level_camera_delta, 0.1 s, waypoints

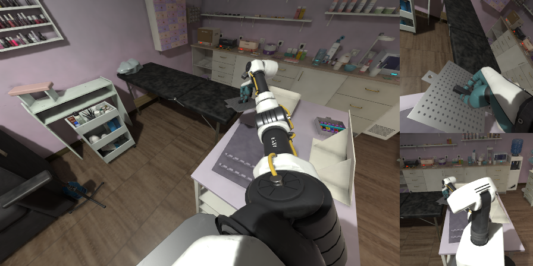R 265 439 716, -2 99 -13, -28 12 95, 1, tips 15 36 124, 16 59 125, 7 45 63, -10 42 56, -22 41 51. Base. Head -40 45. Camera 712, 0 71 70, 100 0 0

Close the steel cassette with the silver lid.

R440440480502454503499t502518494i503483494m500500500r500500500l501499501 B500500500 E501500
